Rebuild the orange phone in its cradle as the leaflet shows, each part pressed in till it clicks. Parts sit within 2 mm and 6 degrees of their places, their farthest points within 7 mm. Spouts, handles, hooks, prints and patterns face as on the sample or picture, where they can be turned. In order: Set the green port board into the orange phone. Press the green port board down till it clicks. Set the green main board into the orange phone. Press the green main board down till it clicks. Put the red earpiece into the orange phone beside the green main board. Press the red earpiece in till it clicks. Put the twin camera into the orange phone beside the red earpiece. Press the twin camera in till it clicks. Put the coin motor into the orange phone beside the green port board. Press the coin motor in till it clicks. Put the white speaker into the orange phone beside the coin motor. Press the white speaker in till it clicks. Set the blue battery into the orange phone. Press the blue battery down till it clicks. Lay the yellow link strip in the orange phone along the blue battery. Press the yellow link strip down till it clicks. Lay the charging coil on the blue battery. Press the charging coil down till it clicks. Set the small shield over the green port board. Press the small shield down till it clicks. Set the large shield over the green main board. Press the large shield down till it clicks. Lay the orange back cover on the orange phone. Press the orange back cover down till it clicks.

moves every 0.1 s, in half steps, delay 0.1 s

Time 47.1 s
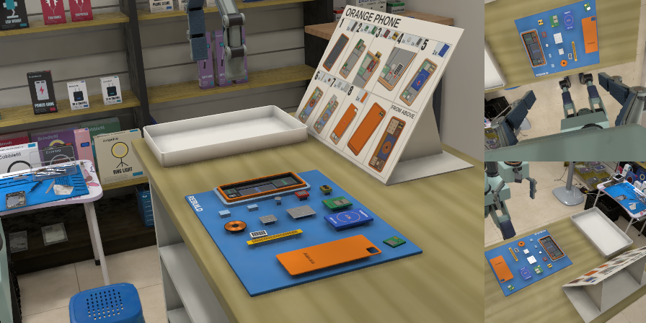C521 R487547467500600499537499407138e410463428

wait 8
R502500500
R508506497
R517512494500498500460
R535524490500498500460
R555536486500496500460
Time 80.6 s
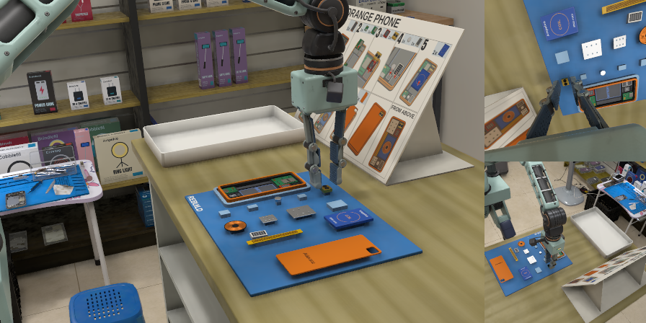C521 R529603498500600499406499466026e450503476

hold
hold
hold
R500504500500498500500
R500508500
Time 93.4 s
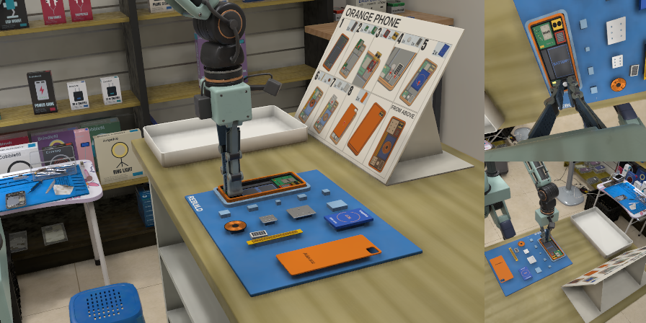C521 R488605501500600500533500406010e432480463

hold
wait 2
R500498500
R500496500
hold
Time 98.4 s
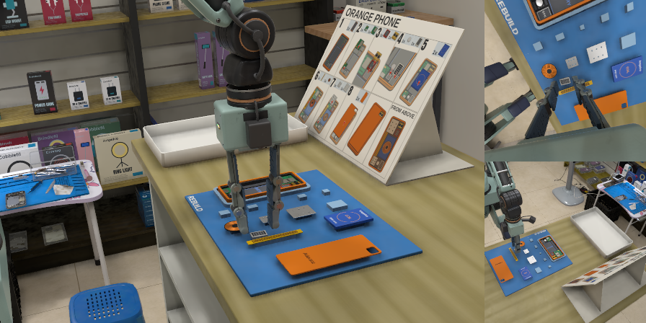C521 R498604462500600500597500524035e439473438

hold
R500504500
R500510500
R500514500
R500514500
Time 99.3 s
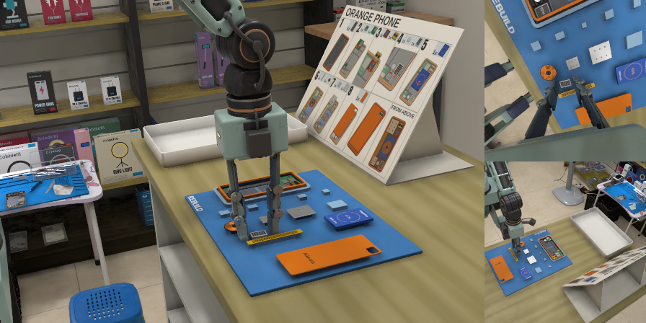C521 R498607462500600500597500523035e441475439

hold
R500500500500500500500
hold
hold
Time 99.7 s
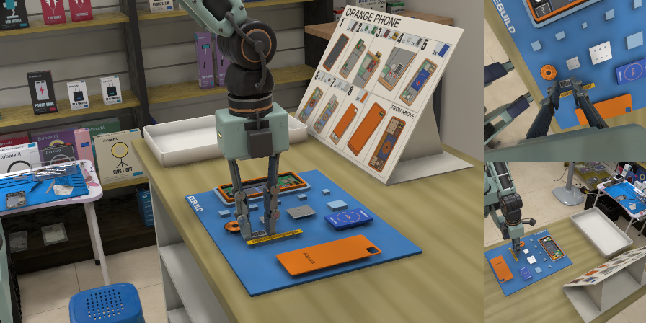C521 R498607462500600500597500524024e441475439

R500496500
R500488500500500500496
R500482500
R500482502
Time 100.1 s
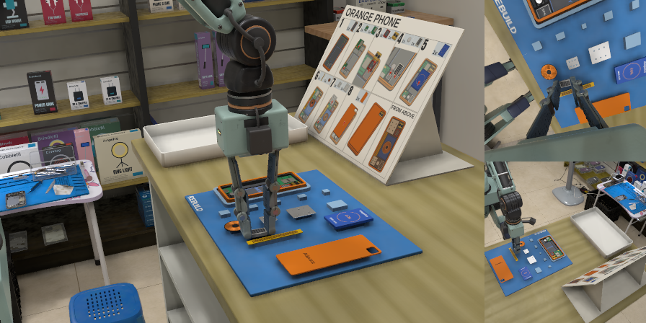C521 R498605462500600500597500524024e441474439

R499484508
R496486519
R492488535500498500500
R488490552500496500500
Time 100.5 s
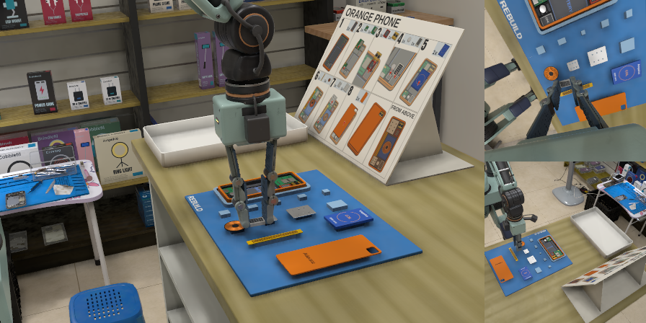C521 R497602465500600500597500524024e439473438

R483492568500494500500
R480494577500494500500
R478498579500494500500e496508537
R480502577500494500500e498512538
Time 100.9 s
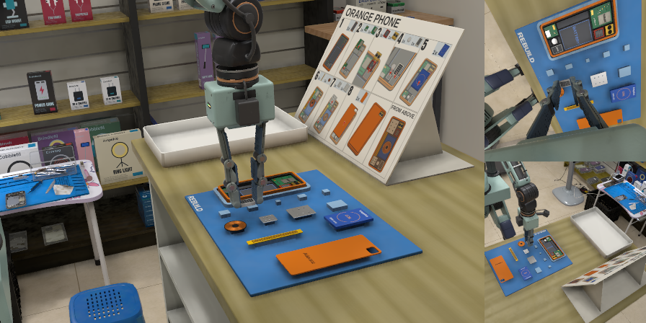C521 R494600480500600499596500528024e437474443

R482504570502494500500
R484506558502494500500
R490508539
R495508525
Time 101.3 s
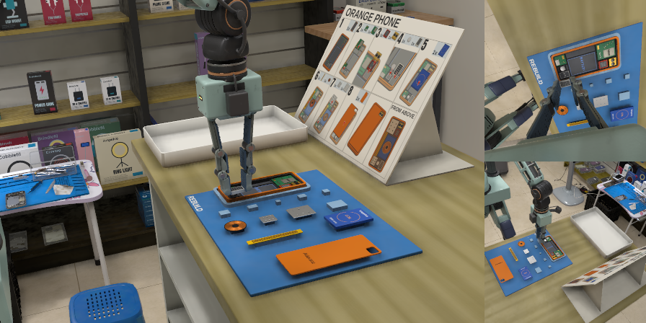C521 R490601494500600499595500532024e437476450

R497508510
R500508502
R500506500
R500504500
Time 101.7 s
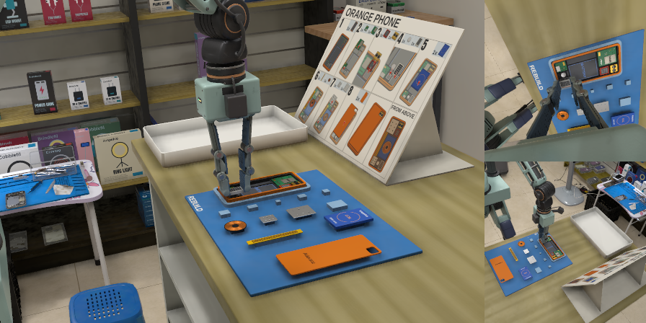C521 R489603496500600500595500532024e438477452

hold
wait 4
R500502500
R500504500
hold
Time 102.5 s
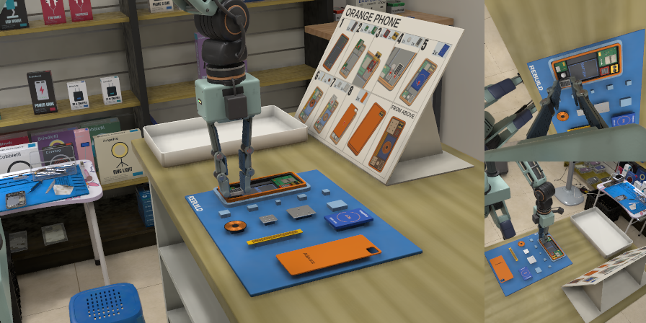C521 R489604496500600500595500532024e438478452

R500502500
hold
R500502500500500500510
R500500500500500500506
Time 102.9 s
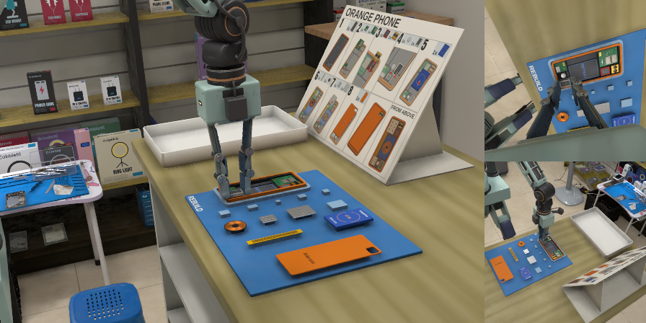C521 R489604497500600500595500532024e439478453

hold
R500500500
R500500500500500500470
hold
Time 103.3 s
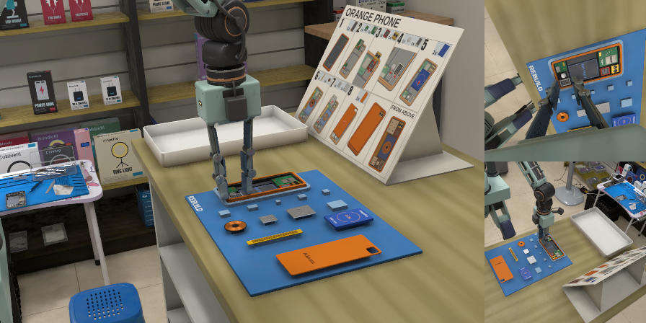C521 R489604496500600500595500532029e439478453

R500500502
R498500504
R498500504
R498500504
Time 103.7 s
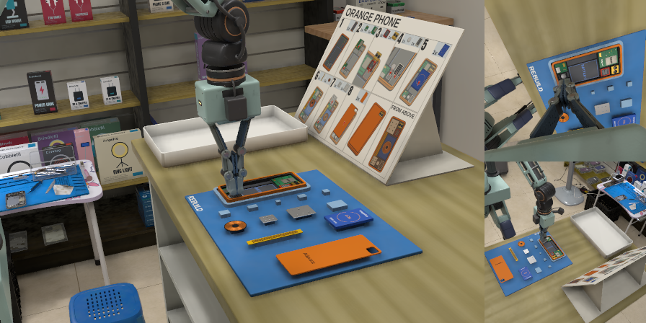C521 R489604497500600500595500532000e439478453

hold
R500506502
R500512500
R500514500
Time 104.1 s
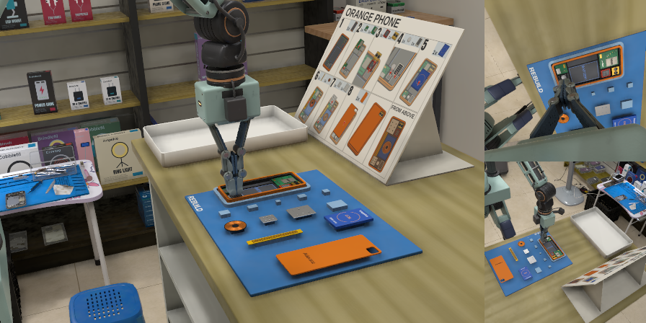C521 R489605497500600500595500532000e439478453

R500514500
R502520502
R502526502
R502530502
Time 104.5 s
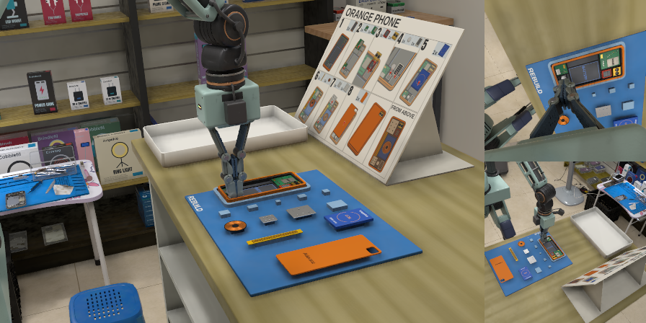C521 R489606497500600500595500532000e440479454

R502532502
R502534502
R502530502
R502518502
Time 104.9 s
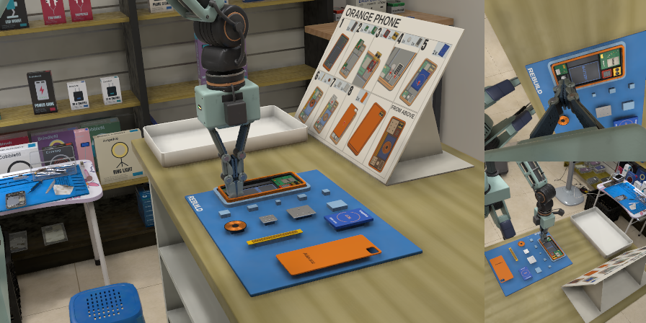C521 R489606497500600500595500532000e440479454

R500506500
R500504500
R500504500
hold
hold
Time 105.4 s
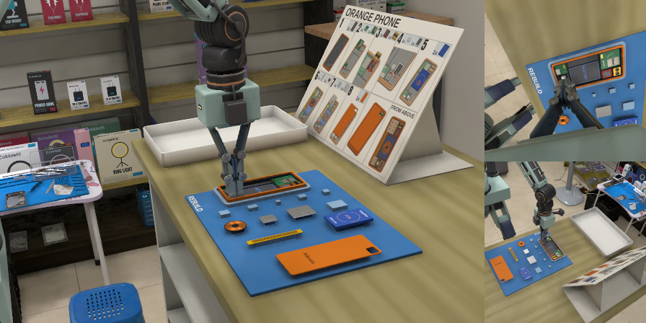C521 R489606497500600500595500532000e439479454

R500492500
R502482500
R508478495
R519482488500500500540
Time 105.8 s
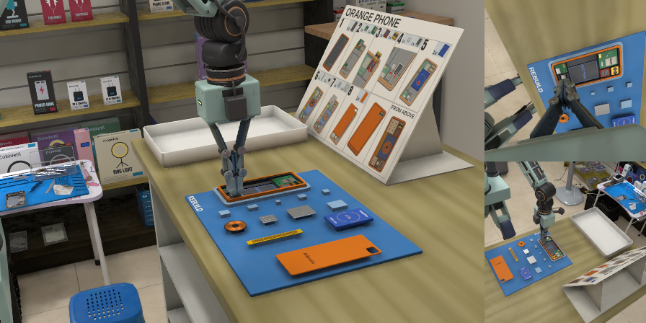C521 R489604497500600500595500533000e439478453

R538486476500500500540
R557488466500500500540
R571490454498500500540
R579492449500500500540
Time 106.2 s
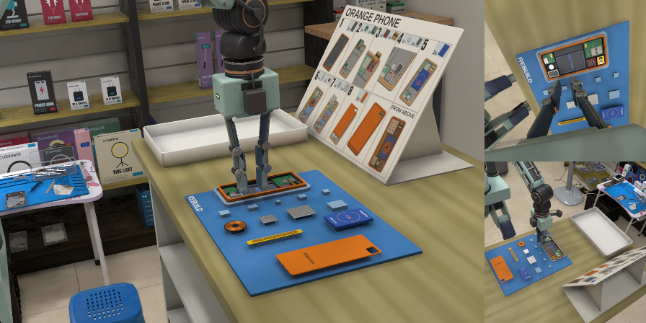C521 R499600491500600500595500532029e441478450

R581496447500500500540
R583498447
R581502449
R581506447
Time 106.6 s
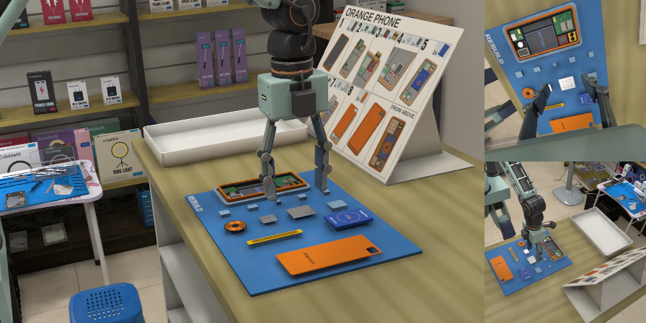C521 R517599480499600499595501532076e450483446

R573510452
R562512459e534528494
R541512473
R525512485
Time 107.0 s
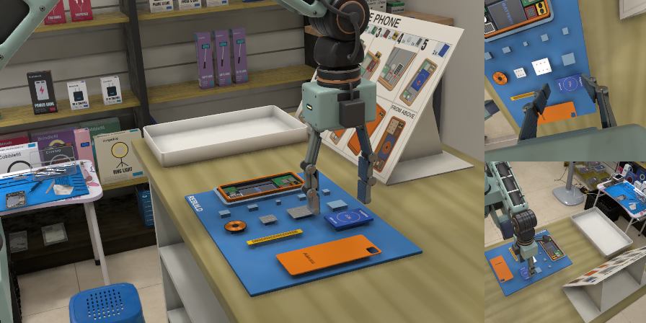C521 R532602470499600499595501532076e459489444

R511510493
R504506498
hold
hold
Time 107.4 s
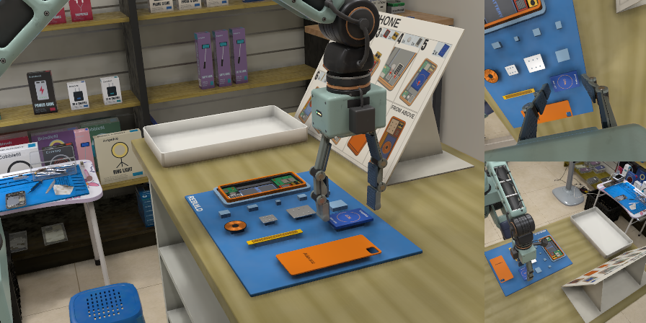C521 R534603469500600499595501532076e462492443

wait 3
R500504500
R498508500
R498510500
R500510502
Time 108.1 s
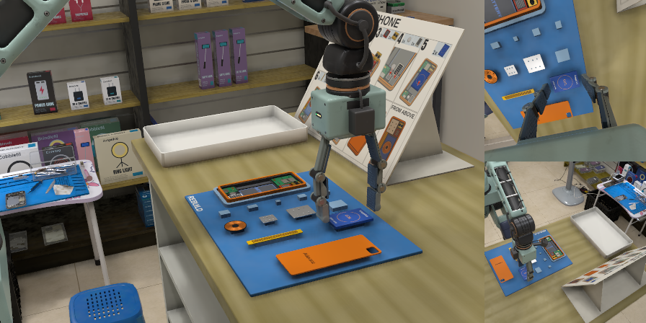C521 R534604469500600499595500532076e462492444

hold
R500504500
hold
hold
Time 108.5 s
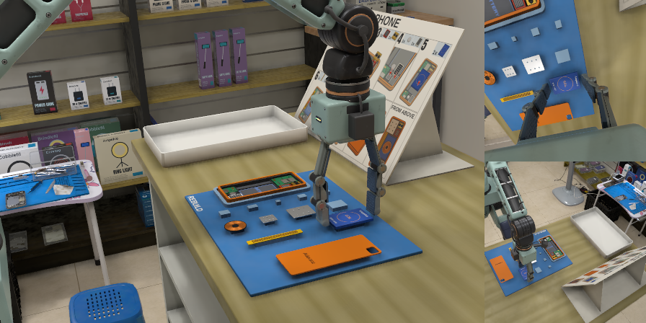C521 R534606469500600499595501532076e462492444

R502500500500500500487
hold
R500500500
hold
